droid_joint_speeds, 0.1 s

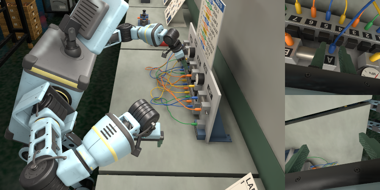R joints 147 76 -101 113 120 -93 -49, 406 -342 240, 0 33 -94, -100 1 0, 110. L joints 115 49 -81 85 72 -75 36, 667 328 171, 50 -1 -87, 2 100 0, 28. Torso joints 417. Base. Camera 391 -944 912, 2 80 -60, 100 0 2

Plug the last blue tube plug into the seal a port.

[0.00, 0.00, 0.00, 0.00, 0.00, 0.00, 0.00, 0.00, 0.07, 0.28, 0.12, 0.44, 0.24, -0.19, -0.23, 0.63, 0.000, 0.000, 0.000, 0.00]
